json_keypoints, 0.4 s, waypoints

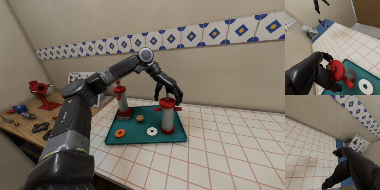R 527 -219 1141, 0 0 -100, 100 0 0, 96, tips 15 -12 123, 21 106 124, 4 106 125, -13 107 122, -28 104 102. L 497 319 1040, -1 1 -100, -34 94 1, 88, tips 15 5 124, 24 -98 125, 7 -98 125, -10 -41 63, -21 -39 58. Head 47 21. Camera 137 69 1302, 58 68 -46, 72 -69 -11
{"right": {"points": [527.1, -218.8, 1261.0, 468.6, -219.0, 1141.2, 584.6, -218.9, 1140.8], "thumb": [14.9, -12.0, 123.1], "index": [21.1, 105.6, 124.2], "middle": [3.9, 106.3, 125.3], "ring": [-12.5, 106.7, 121.6], "little": [-28.1, 104.4, 102.2]}, "left": {"points": [497.6, 318.0, 1159.7, 478.4, 369.6, 1040.2, 515.0, 268.3, 1039.1], "thumb": [14.9, 4.5, 124.3], "index": [23.7, -97.8, 125.3], "middle": [6.6, -98.5, 125.2], "ring": [-9.9, -40.6, 63.1], "little": [-21.5, -39.0, 57.7]}, "head": [0.813, 0.369]}

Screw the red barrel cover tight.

{"right": {"points": [528.1, -219.8, 1259.9, 469.5, -220.1, 1140.2, 585.5, -219.7, 1139.6]}, "left": {"points": [497.1, 317.0, 1159.1, 446.8, 337.0, 1039.3, 547.0, 297.7, 1039.0], "thumb": [14.5, 5.1, 124.3], "index": [23.5, -98.4, 125.3], "middle": [6.7, -98.0, 125.3], "ring": [-10.0, -41.3, 65.0], "little": [-21.4, -39.4, 59.4]}, "head": [0.805, 0.369]}
